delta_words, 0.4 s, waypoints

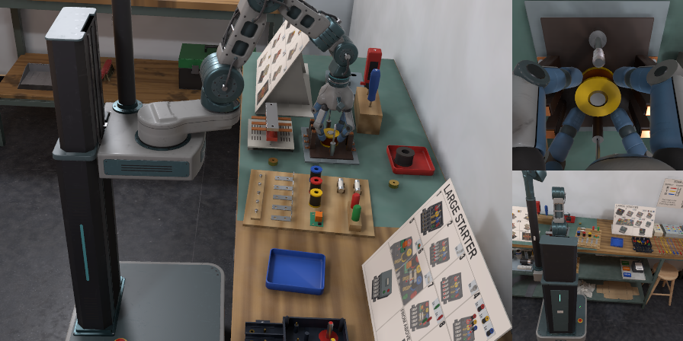R 278 963 1672, -1 100 0, -71 -1 71, 56, tips 0 -37 158, 37 0 157, 0 38 158, -37 0 157. Base. Camera 1017, 3 55 83, 100 -6 0

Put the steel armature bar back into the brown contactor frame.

R right 1 up 10 open 7t500496500i503500500m500503500r496500500 B500500500
